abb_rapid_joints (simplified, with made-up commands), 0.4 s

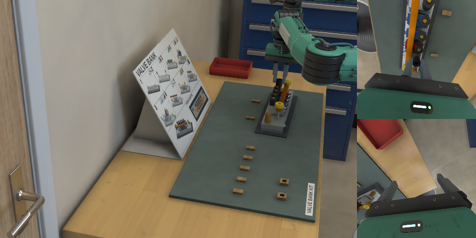R joints 92 15 -84 68 -91 96 -127, 704 -51 151, 0 0 -100, 0 -100 0, 110. L joints 93 49 -91 102 92 -91 -19, 592 253 112, 0 0 -100, 95 30 0, 20. Torso joints 565. Base. Camera -92 1880 837, 50 -74 -46, -82 -57 2
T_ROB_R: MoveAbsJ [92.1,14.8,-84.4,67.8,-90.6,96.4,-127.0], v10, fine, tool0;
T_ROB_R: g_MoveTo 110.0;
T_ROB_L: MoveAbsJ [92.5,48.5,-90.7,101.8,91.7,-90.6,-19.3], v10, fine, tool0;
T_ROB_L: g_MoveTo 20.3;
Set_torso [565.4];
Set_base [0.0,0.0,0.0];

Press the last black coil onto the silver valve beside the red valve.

T_ROB_R: MoveAbsJ [92.1,14.8,-84.5,67.6,-90.6,96.4,-127.1], v10, fine, tool0;
T_ROB_L: MoveAbsJ [90.6,48.6,-91.2,101.7,90.1,-89.0,-19.4], v50, fine, tool0;
T_ROB_L: g_MoveTo 0.4;
